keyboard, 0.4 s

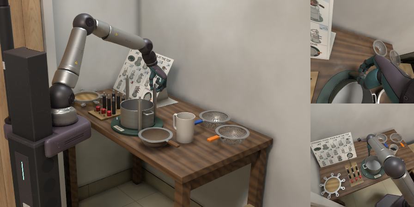R 8 762 2157, -27 96 -3, 95 27 14, 14, tips 15 32 124, 24 60 125, 6 62 125, -10 42 56, -22 42 51. Base. Camera 937, 0 36 93, 100 -1 0

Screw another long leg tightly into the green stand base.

> s1 e51 x14
